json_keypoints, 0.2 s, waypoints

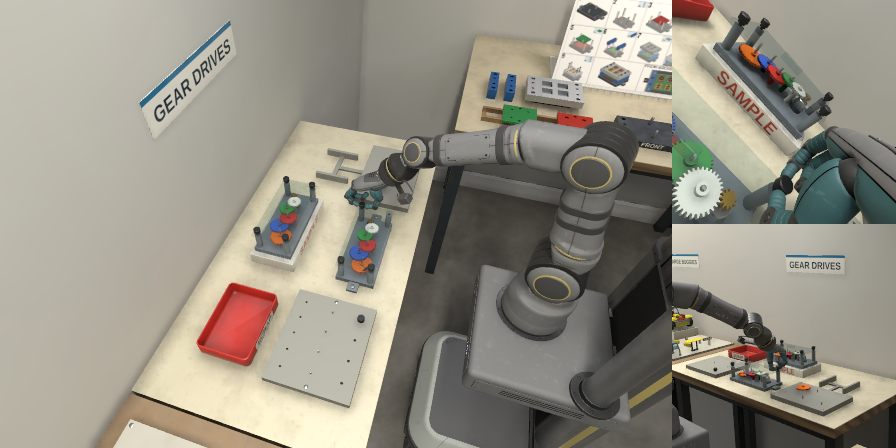R 479 -91 55, 4 0 -100, 100 1 4, 4, tips 15 28 91, 15 54 92, 5 37 62. Base. Camera 317 586 791, 21 -62 -75, -95 -31 -1
{"arm": {"points": [473.4, -91.5, 175.0, 466.5, -91.3, 54.5, 490.9, -91.0, 55.6], "thumb": [14.6, 28.3, 90.8], "index": [14.9, 53.9, 92.1], "middle": [5.1, 36.6, 62.3]}, "base": [0.0, 0.0, 0.000]}

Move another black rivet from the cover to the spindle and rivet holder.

{"arm": {"points": [473.6, -91.6, 174.9, 469.0, -91.5, 54.5, 489.0, -91.3, 55.4], "thumb": [16.6, 40.3, 83.8], "index": [17.9, 38.9, 84.1], "middle": [5.1, 36.6, 59.3]}}
